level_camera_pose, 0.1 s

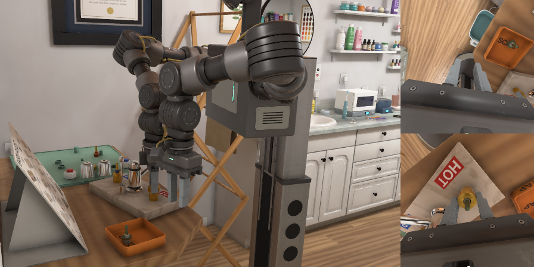R -132 473 1180, 0 100 0, 23 0 -97, 36. L -40 385 884, 0 100 0, -71 0 71, 28. Base. Camera 550, 1 24 97, 100 -3 0
R467618545500600500523500403036 L490596471500600500429500571028 B500500500

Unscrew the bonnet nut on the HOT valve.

R467618545500600500523500403051
